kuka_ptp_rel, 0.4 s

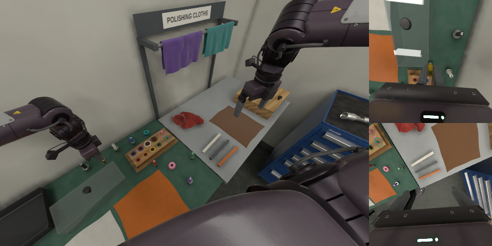R joints 6 132 -2 119 -71 38 123, 365 -402 347, 0 0 -100, 0 -100 0, 110. L joints 103 41 -117 93 -72 9 72, 514 225 151, 0 0 -100, 93 36 0, 14. Torso joints 794. Base. Camera 128 -30 682, 61 -25 -75, -38 -92 0

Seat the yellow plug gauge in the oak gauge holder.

R: PTP_REL {A1 0.08, A2 0.04, A3 0.02, A4 0.02, A5 -0.06, A6 0.07, A7 -0.01}
L: PTP_REL {A1 -2.54, A2 -12.05, A3 3.25, A4 -4.76, A5 -0.50, A6 0.78, A7 7.80}
L: GRIP(0.0)
